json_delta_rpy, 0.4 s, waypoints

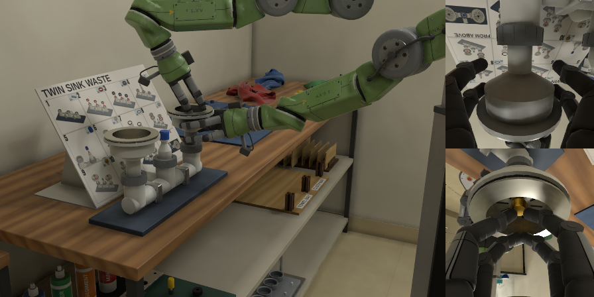R 499 -338 194, -46 3 -89, -6 -100 0, 7, tips 18 -10 145, 18 12 146, -18 6 146, -18 -6 146. L 505 -334 145, 80 -56 -21, 58 82 0, 82, tips 18 49 147, 18 -49 147, -18 -52 146, -18 52 146. Base. Camera 836 884 492, -30 -90 -31, -95 32 0

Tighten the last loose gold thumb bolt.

{"right": {"position": {"x": 1.4, "y": 5.6, "z": -1.9}, "rotation": {"roll": 0.1, "pitch": 0.4, "yaw": -25.2}, "grip": 0.00, "thumb": {"thumb_x": 0.3, "thumb_y": 7.1, "thumb_z": -2.1}, "index": {"index_x": 0.0, "index_y": -12.1, "index_z": -4.3}, "middle": {"middle_x": 0.0, "middle_y": -11.7, "middle_z": -5.2}, "ring": {"ring_x": 0.0, "ring_y": 11.5, "ring_z": -5.1}}, "left": {"position": {"x": 0.2, "y": -0.1, "z": 0.1}, "grip": 0.66, "thumb": {"thumb_x": 0.0, "thumb_y": 0.1, "thumb_z": 0.0}, "index": {"index_x": 0.0, "index_y": 0.1, "index_z": -0.7}, "middle": {"middle_x": 0.0, "middle_y": 42.0, "middle_z": -6.6}, "ring": {"ring_x": 0.0, "ring_y": -42.2, "ring_z": -7.1}}}
